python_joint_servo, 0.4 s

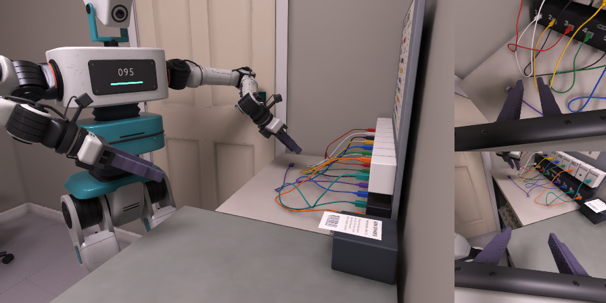R joints 125 58 -147 125 -10 17 -91, 400 -81 966, 18 82 -54, 98 -21 0, 80. L joints 55 82 -76 127 33 -96 116, 393 513 890, 29 65 -70, 92 -40 0, 30. Torso joints 353. Base. Camera 1013 -391 1193, -71 64 -27, 68 73 -4
right.servo_j([2.181, 1.018, -2.570, 2.183, -0.169, 0.297, -1.589])
right.gripper.move(0.080)
left.servo_j([0.964, 1.424, -1.320, 2.220, 0.569, -1.683, 2.017])
left.gripper.move(0.030)
torso.move(0.353)
base.move(0.000, 0.000, 0.000)

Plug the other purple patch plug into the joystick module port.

right.servo_j([2.182, 1.019, -2.570, 2.184, -0.169, 0.297, -1.589])
left.servo_j([0.968, 1.385, -1.467, 2.156, 0.585, -1.737, 2.279])
left.gripper.move(0.033)
